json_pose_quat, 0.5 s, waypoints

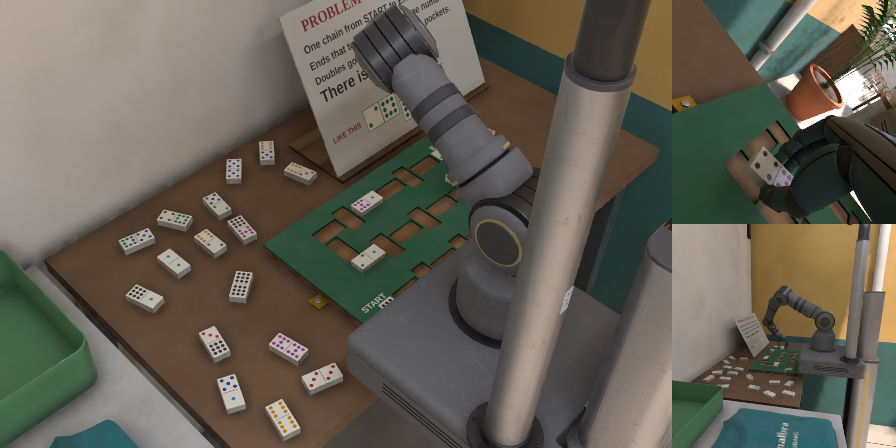R 332 -251 65, 0 0 -100, -99 -15 0, 22, tips 13 23 104, 18 57 105, 3 58 105. Base. Camera -298 670 1017, 51 -50 -70, -70 -71 0
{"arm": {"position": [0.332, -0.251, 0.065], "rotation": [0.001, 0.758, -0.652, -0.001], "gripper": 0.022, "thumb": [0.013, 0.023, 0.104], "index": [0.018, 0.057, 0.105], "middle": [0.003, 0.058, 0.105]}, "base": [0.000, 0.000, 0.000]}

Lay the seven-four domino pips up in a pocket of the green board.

{"arm": {"position": [0.326, -0.261, 0.040], "rotation": [-0.003, 0.705, -0.709, -0.002], "gripper": 0.008, "thumb": [0.014, 0.037, 0.099], "index": [0.017, 0.047, 0.102], "middle": [0.003, 0.053, 0.104]}, "base": [0.001, 0.000, -0.001]}
